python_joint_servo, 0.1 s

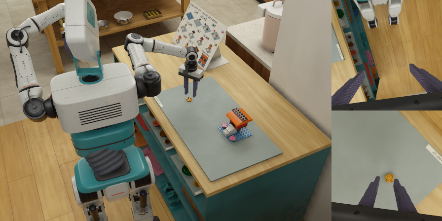R joints 95 -2 107 108 90 72 125, 304 -530 865, 0 0 -100, 77 64 0, 40. L joints 128 6 -100 71 -53 97 -116, 440 -6 1171, 0 0 -100, 0 100 0, 128. Torso joints 370. Base. Camera -1179 69 2165, 71 -22 -67, -32 -95 -3
right.servo_j([1.657, -0.034, 1.872, 1.879, 1.573, 1.263, 2.183])
right.gripper.move(0.040)
left.servo_j([2.229, 0.105, -1.745, 1.247, -0.922, 1.694, -2.017])
left.gripper.move(0.128)
torso.move(0.370)
base.move(0.000, 0.000, 0.000)

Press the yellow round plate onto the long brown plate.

right.servo_j([1.650, -0.051, 1.882, 1.869, 1.583, 1.254, 2.196])
